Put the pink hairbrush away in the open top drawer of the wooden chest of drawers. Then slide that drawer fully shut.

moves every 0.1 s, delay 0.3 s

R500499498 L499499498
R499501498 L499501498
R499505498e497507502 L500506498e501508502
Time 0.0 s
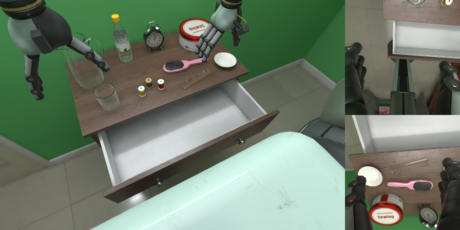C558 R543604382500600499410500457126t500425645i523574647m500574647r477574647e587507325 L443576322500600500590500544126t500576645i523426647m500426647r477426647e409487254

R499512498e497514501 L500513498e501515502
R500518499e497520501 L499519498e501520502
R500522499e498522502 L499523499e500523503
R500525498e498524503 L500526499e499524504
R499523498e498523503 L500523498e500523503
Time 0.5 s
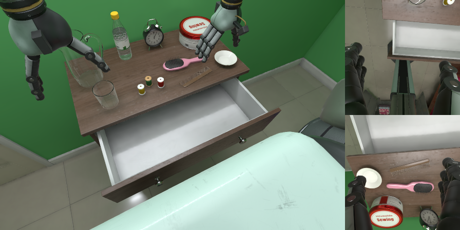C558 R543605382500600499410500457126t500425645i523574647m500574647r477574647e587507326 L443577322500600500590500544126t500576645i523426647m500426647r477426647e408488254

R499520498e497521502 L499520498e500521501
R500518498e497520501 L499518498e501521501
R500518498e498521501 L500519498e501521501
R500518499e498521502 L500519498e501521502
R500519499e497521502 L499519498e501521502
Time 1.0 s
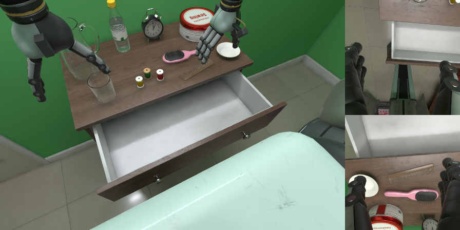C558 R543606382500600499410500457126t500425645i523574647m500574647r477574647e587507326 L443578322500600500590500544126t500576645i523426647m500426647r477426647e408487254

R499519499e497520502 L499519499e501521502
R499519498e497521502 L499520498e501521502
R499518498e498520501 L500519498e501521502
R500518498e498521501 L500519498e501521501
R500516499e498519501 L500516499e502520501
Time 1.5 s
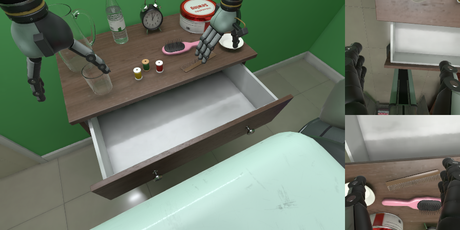C558 R543606382500600499410500457126t500425645i523574647m500574647r477574647e587507326 L443578322500600500590500544126t500576645i523426647m500426647r477426647e408487254

R500511499e497517500 L499512499e503517500
R499505498 L499506498e502510500
R499500498
hold
hold
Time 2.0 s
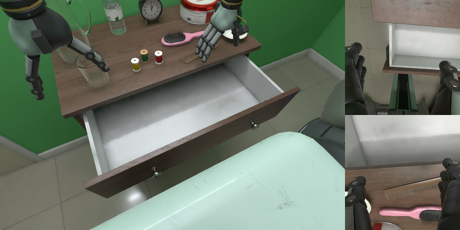C558 R543604382500600499410500457126t500425645i523574647m500574647r477574647e587506326 L443576322500600500590500544126t500576645i523426647m500426647r477426647e408487254

hold
Rt500502500i500497500m500497500r500497500
Rt500506500i500495501m500495501r500495501
Ri500480505m500480505r500480505 L500500498
Ri500479505m500479505r500479505
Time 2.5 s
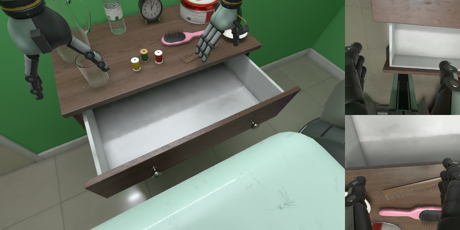C558 R543604382500600499410500457126t500425645i523574647m500574647r477574647e587507326 L443576322500600500590500544126t500576645i523426647m500426647r477426647e409487254

Ri500479504m500479504r500479504
Ri500479502m500479502r500479502
Ri500479501m500479501r500479501
Ri500479500m500479500r500479500
Ri500479498m500479498r500479498
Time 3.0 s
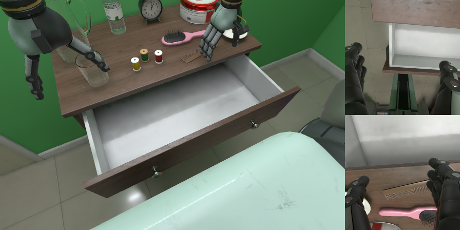C558 R543604382500600499410500457102t500431645i523551652m500551652r477551652e587507326 L443576322500600500590500544126t500576645i523426647m500426647r477426647e409488254

Ri500480497m500480497r500480497
Ri500480495m500480495r500480495
Rt500499500i500481494m500481494r500481494
Rt500498500i500483494m500483494r500483494
Ri500487494m500487494r500487494
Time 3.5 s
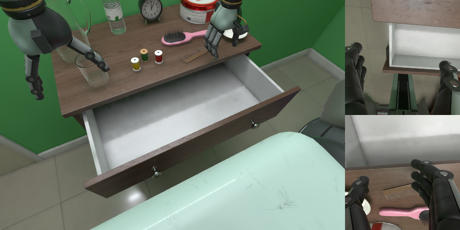C558 R543604382500600499410500457072t500430645i523520651m500520651r477520651e587507326 L443576322500600500590500544126t500576645i523426647m500426647r477426647e409488254

R499498498i500491494m500491494r500491494
R499498497i500494495m500494495r500494495
Ri500496495m500496495r500496495
Ri500496495m500496495r500496495
hold
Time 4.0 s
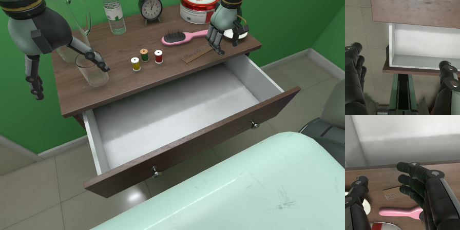C558 R543604382500600499410500457053t500428645i523499642m500499642r477499642e587507326 L443576322500600500590500544126t500576645i523426647m500426647r477426647e409488254

hold
R499499501501495499500
R498498505502490499500
R496498508503486499500
R496498509504483499500
R496498509504482498500
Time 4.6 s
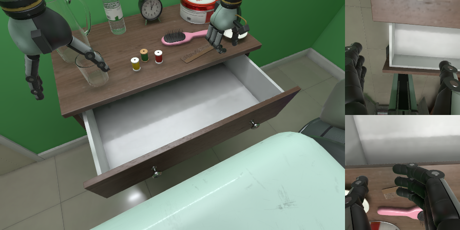C558 R543604382500600499411500454048t500428645i523495636m500495636r477495636e586507326 L443576322500600500590500544126t500576645i523426647m500426647r477426647e408488254

R496498510504482498500
R495498510504481499500e496504504
R496498509504482499500e500507505
R497498510504482498500e497503504
R497498510504482498500
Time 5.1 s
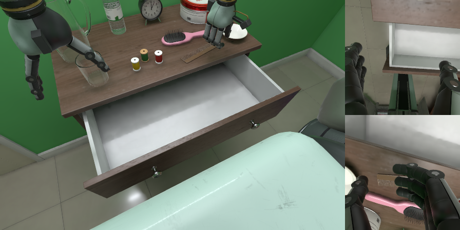C558 R541604389502600507432506427048t500428645i523495636m500495636r477495636e582504326 L443576322500600500590500544126t500576645i523426647m500426647r477426647e409488254

R496498510505481498500
R495497510505481499500e498503502
R496497509504482499500e500507504
R497498510504482498500e499505504
R497498510504482498500
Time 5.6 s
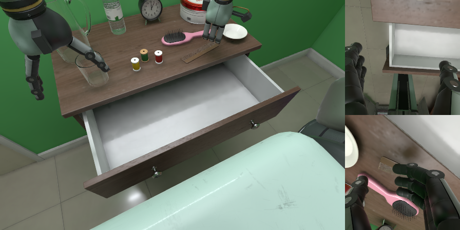C558 R539603395501599515463514408048t500428645i523495636m500495636r477495636e581505327 L443577322500600500590500544126t500576645i523426647m500426647r477426647e409488254

R496498510504482498500
R496498510504482499500
R496498510504481499500
R497498510504482498500
R497498509504484498500
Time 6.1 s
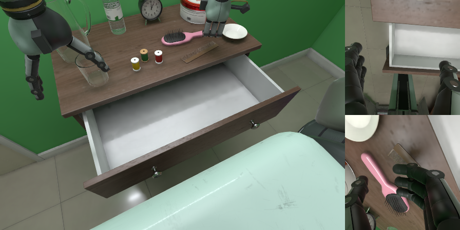C558 R537603402497598521497521402048t500428645i523495636m500495636r477495636e581507328 L443576322500600500590500544126t500576645i523426647m500426647r477426647e409488254

R497498507503486499500
R498499504502490500500
R498499502502494500500
hold
hold
